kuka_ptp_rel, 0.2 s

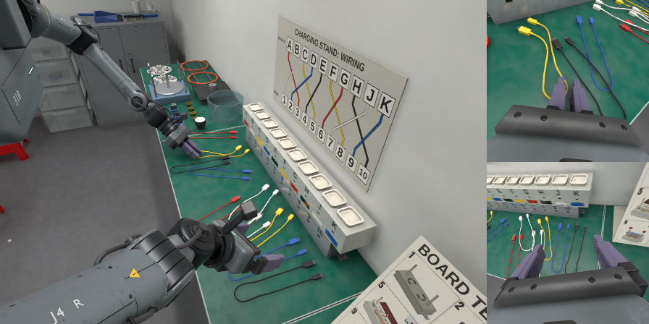R joints 39 84 -79 125 -2 -25 -103, 460 -313 196, 72 27 -64, 35 -94 0, 94. L joints 33 64 -88 93 6 2 -124, 452 282 18, 57 -51 -64, -67 -74 0, 15. Torso joints 524. Base. Camera 294 -663 713, 27 74 -61, 94 -34 1

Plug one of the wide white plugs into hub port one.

L: GRIP(0.1)
